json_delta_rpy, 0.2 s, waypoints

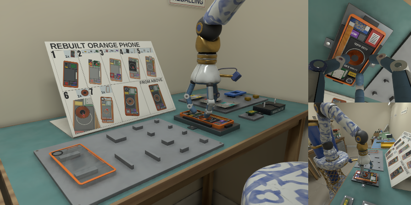R 526 -30 45, 0 0 -100, -20 98 0, 43, tips 0 -30 147, 25 15 147, -25 15 147. Camera -64 429 265, 87 -42 -26, -43 -90 0

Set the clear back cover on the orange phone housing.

{"arm": {"position": {"x": -13.8, "y": 40.4, "z": 6.9}, "rotation": {"roll": 0.0, "pitch": 0.0, "yaw": -8.6}, "grip": 0.52, "thumb": {"thumb_x": 0.0, "thumb_y": -17.1, "thumb_z": 0.0}, "index": {"index_x": 15.7, "index_y": 8.6, "index_z": 0.0}, "middle": {"middle_x": -15.7, "middle_y": 9.1, "middle_z": 0.0}}}
